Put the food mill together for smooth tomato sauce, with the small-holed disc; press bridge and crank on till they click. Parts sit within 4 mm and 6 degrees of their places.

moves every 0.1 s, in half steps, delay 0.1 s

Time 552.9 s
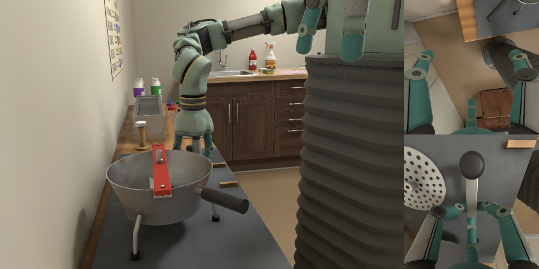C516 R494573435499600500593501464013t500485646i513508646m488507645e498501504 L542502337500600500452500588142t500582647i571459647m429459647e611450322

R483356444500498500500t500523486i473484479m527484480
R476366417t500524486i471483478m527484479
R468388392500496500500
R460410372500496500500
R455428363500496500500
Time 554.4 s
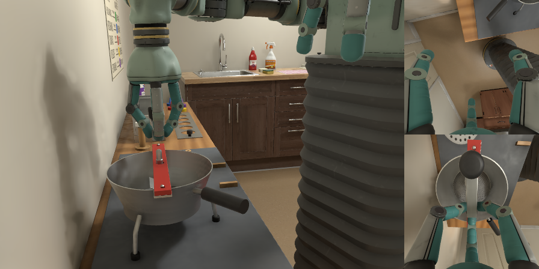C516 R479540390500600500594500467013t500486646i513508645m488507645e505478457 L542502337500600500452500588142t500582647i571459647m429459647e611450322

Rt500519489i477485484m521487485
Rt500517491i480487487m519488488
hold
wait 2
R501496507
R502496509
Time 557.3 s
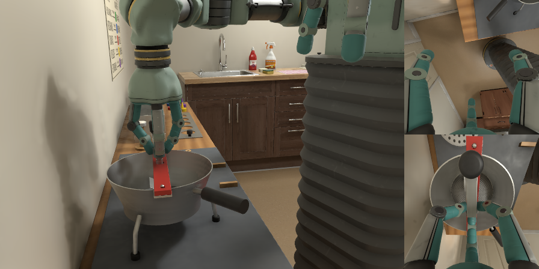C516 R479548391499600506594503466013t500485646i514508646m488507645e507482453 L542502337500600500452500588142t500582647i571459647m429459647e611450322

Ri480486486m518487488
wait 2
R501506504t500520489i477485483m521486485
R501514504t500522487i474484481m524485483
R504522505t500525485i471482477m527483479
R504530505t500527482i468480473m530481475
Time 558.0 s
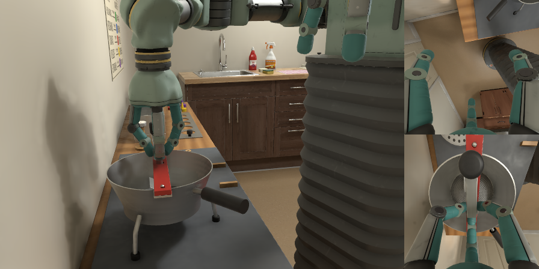C516 R479549390499600505594503466013t500486646i513507645m488507645e508483453 L543502337500600500452500588142t500582647i571459647m429459647e611450322

R502534506t500528481i467480471m531480473
R502536506i466481471m532481472
R502536506i467481472
Rm532482473
hold
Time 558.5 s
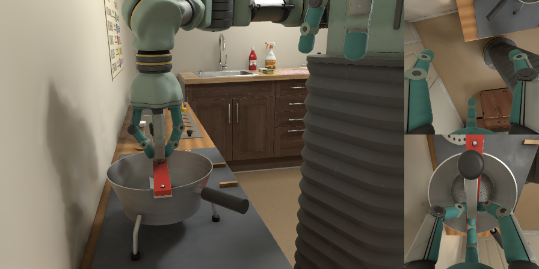C516 R479550390498600505594504466012t500486645i513507644m489507644e508484452 L543502337500600500452500588142t500582647i571459647m429459647e611450322

hold
R502522506
R502510506
R502504506
R504500505
R505498506
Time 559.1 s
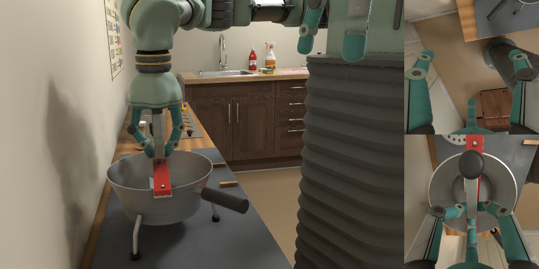C516 R479549390498600505594503466012t500486645i513507644m489507644e508483452 L542503337500600500452500588142t500582647i571459647m429459647e611450322

hold
hold
hold
hold
hold
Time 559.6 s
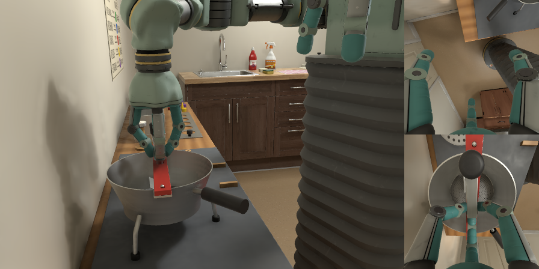C516 R479549390499600506594503466012t500486645i513507645m489507644e508483453 L542502337500600500452500588142t500582647i571459647m429459647e611450322

Rt500515493i481489489m518489489
R502498506t500499500i499500500m501500500
Rt500499500i501501500m499501500
R501496504t500498499i502501499m498501499
R501484504t500497499i502501499m498501499
R503468503t500492500i507504500m493504500
R504436505t500483501i515509501m483509501
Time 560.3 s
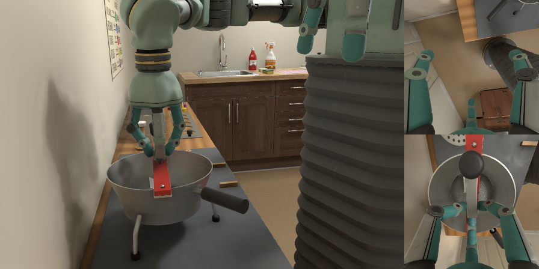C516 R479549391499600506594503466019t500482645i516509645m486509644e508483453 L542502337500600500452500588142t500582647i571459647m429459647e611450322

R505410506t500476501i521512501m478512502
R509386508t500473501i524514501m475514502
R517380512t500473501i524514501m475514501
R538392521t500473500i524514500m475514500
R558410530t500475500i524514500m476514500
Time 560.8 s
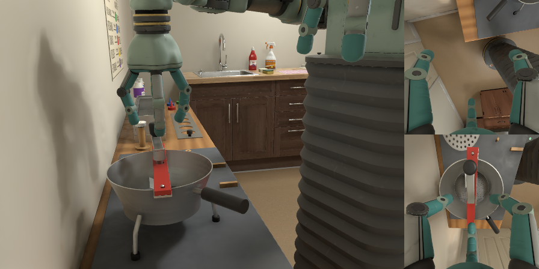C516 R480532391499600506594503466085t500448647i544525647m457525647e507471454 L542502337500600500452500588142t500582647i571459647m429459647e611450322

R566436534t500480500i520512499m480512499
R564456533m488507499
R547474526t500494499
R531484519
R516492510
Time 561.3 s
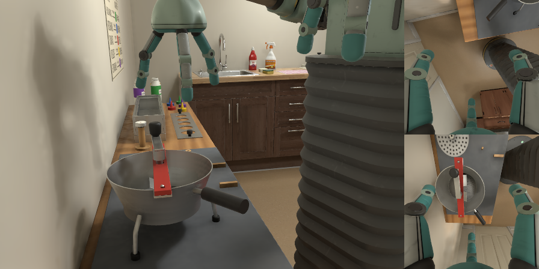C516 R491519396498600505594503466142t500420647i571541646m429541646e505462463 L542502337500600500452500588142t500582647i571459647m429459647e611450322

Rt500499500
hold
hold
hold
hold
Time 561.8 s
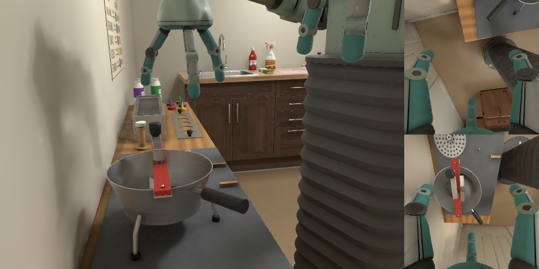C516 R493518397499600506594503466142t500418646i571541646m429541646e504462464 L542502337500600500452500588142t500582647i571459647m429459647e611450322

hold
hold
hold
hold
hold
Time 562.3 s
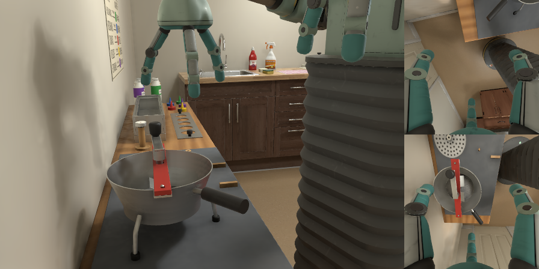C516 R493518397499600506594503466142t500418646i571541646m429541646e504462464 L542502337500600500452500588142t500582647i571459647m429459647e611450322

done
